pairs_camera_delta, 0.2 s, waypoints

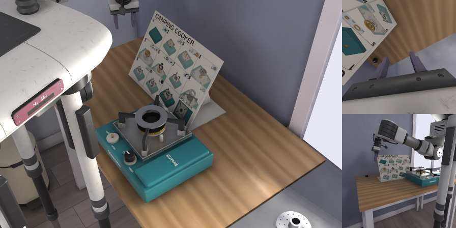R -186 -361 1616, -5 60 80, -97 17 -18, 56. Base. Camera 1089, -1 -72 -70

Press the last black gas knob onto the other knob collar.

position x=+25 y=-20 z=+20 rotation rx=+1.6 ry=+7.0 rz=+6.7 | base forward=+0 left=+0 turn_left=+0.0
